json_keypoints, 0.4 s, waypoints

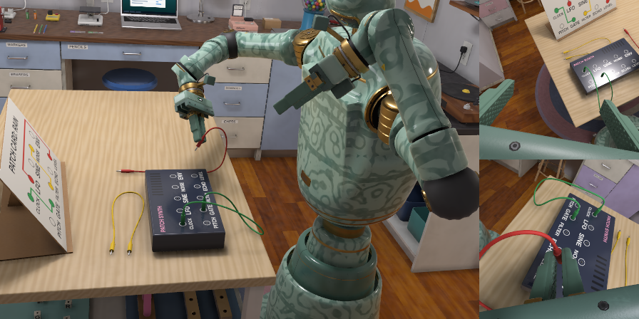R 418 -113 957, -1 80 -60, 80 37 47, 9. L 360 287 1227, 63 -27 -73, -62 -74 -26, 110. Base. Camera 762 1135 1604, -31 -82 -48, -95 29 10
{"right": {"points": [419.8, -208.9, 1029.8, 406.6, -118.5, 950.6, 429.5, -107.8, 964.3]}, "left": {"points": [284.4, 319.1, 1314.7, 319.4, 239.1, 1209.8, 399.9, 335.3, 1243.9]}, "base": [0.0, 0.0, 0.000]}

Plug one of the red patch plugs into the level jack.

{"right": {"points": [414.3, -203.3, 1002.5, 415.4, -106.4, 931.0, 435.1, -106.2, 934.3]}, "left": {"points": [284.5, 319.2, 1314.7, 319.5, 239.3, 1209.7, 400.1, 335.4, 1243.9]}, "base": [0.1, 0.9, 0.000]}
